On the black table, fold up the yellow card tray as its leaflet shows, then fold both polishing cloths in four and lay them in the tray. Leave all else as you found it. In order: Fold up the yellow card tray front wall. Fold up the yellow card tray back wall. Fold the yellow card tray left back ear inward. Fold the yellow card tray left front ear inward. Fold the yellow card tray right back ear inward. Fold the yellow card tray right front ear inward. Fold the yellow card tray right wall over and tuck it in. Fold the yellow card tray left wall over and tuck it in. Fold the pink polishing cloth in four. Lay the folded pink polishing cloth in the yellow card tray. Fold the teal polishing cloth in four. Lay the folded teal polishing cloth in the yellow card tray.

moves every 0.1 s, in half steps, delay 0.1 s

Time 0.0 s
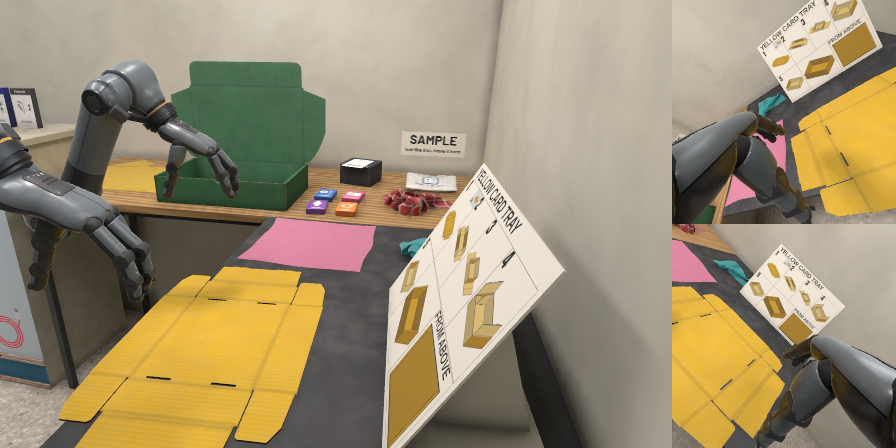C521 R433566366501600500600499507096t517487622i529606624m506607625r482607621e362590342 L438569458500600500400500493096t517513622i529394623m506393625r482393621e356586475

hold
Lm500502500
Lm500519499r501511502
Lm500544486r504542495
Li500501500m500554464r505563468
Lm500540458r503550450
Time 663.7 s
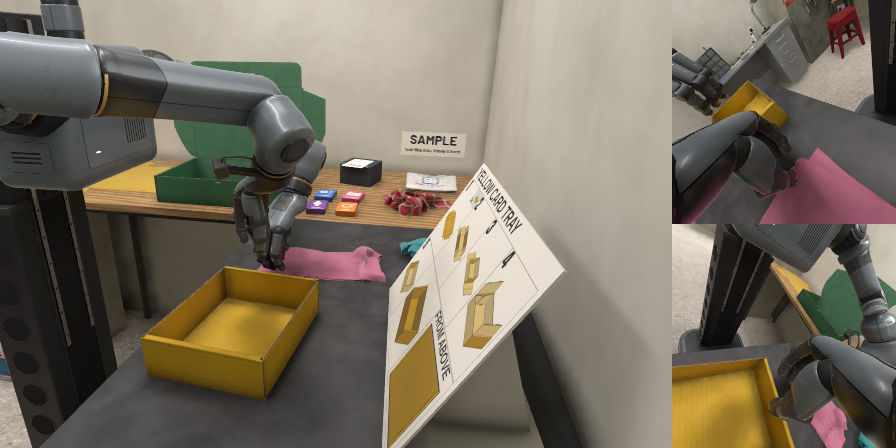C521 R467580429500600500451500587035t517521624i526572625m506572625r485573621e415509358 L471607465501600503549496587026t517474623i525431625m506431624r485431621e454543565

L496520500497506501500
L497520501498506499500
L497518501
L497514501500504500500
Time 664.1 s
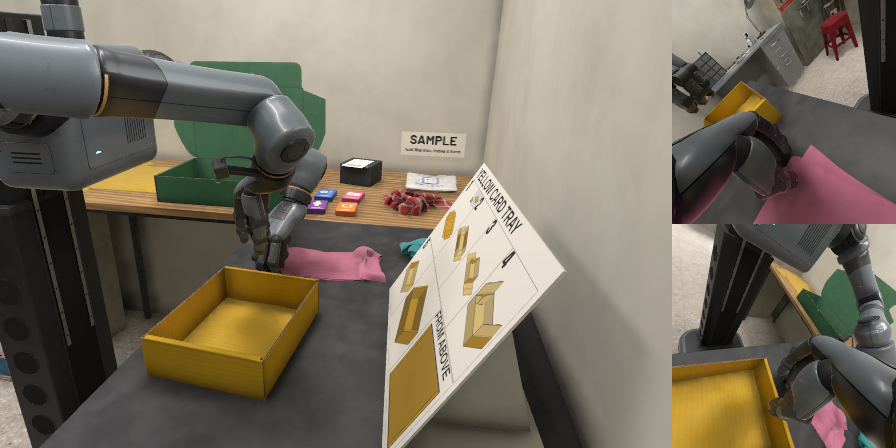C521 R467580429500600500451500587035t517521624i526572625m506572625r485573621e415509358 L471612465501600502552497585027t517475623i525432624m506431624r485431621e454546564

L497510501
L498508499500502500500
L498506499
hold
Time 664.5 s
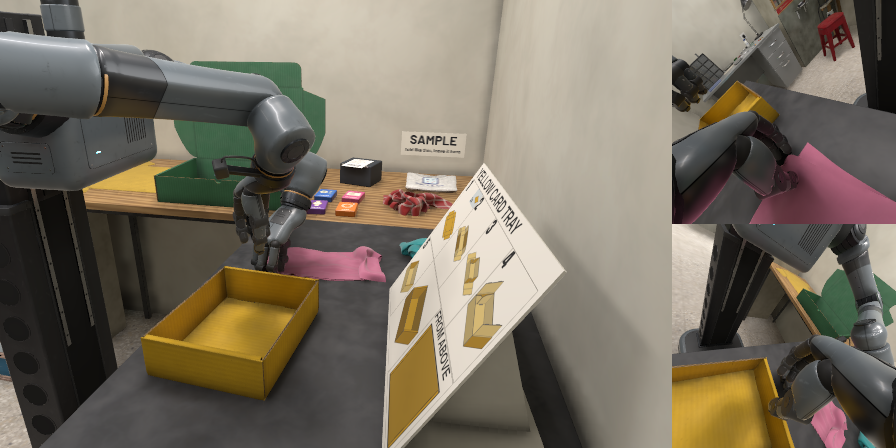C521 R467580429500600500451500587035t517521624i526572625m506572625r485573621e415509358 L470613465501600502554497584027t517475623i525432624m506431624r485431621e454546564

hold
Li500499500
L500504500
L500504500502500501500t499499501i500499501
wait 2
L499506502i500498500
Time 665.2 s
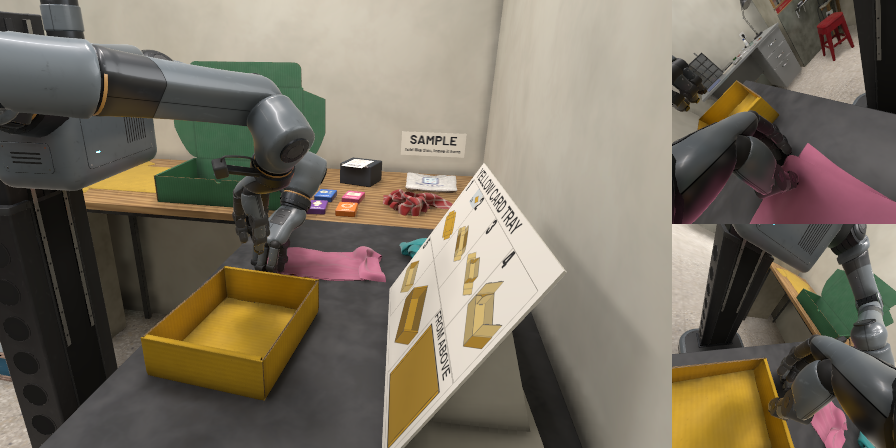C521 R467580429500600500451500587035t517521624i526572625m506572625r485573621e415509358 L470613465501600503554497584027t517475624i525433625m506431624r485431621e454546563

Lt500495500i500503500m500502500r500503500
Lt500493499i499505500m500505500r500505500
L500506504t500492499r500505500
L502506505t500493499i499506499m500505500r500506500
L504506506t500495500i499507500m500505500r500506500
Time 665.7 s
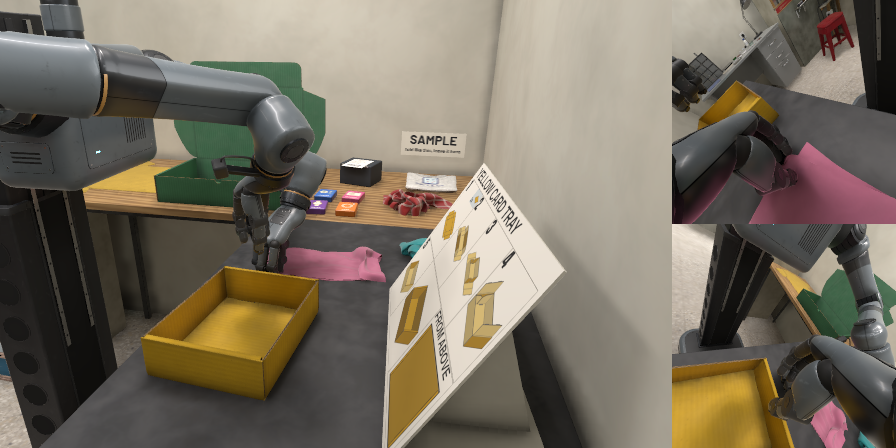C521 R467580429500600500451500587035t517521624i526572625m506572625r485573621e415509358 L470613465501600503554497584018t517470624i525435625m506436624r486436621e454546563

L504506506t500496500m500505500r501506500
L502506505t500496500i499506500m500505500r501506500
L504506508t500495500i499508499m500505500r501506500
Lt500495500i499509499m500505500r501506500
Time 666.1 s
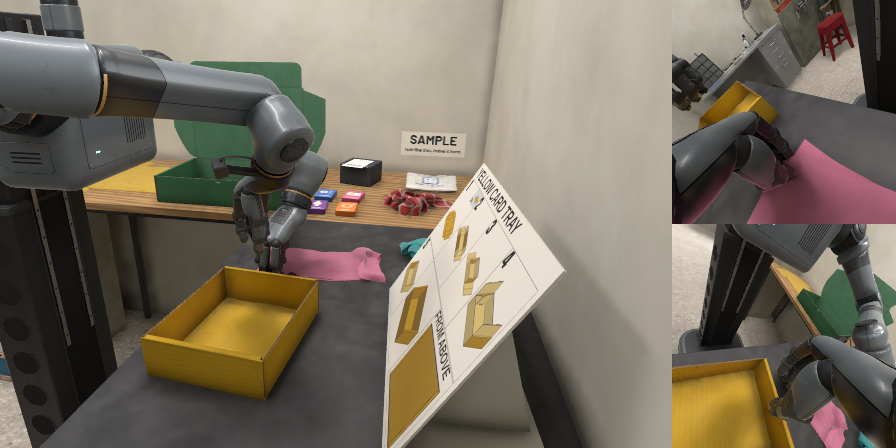C521 R467580429500600500451500587035t517521624i526572625m506572625r485573621e415509358 L471613466501600503554497584007t517465624i525441626m506442625r487444621e454546564

L504506508501500498500t500495500i499508499m500505500r501506500
Lt500494500i499507499m500506500r501506499
Lt500494499m500506499
Lt500497499i500504499m500507499
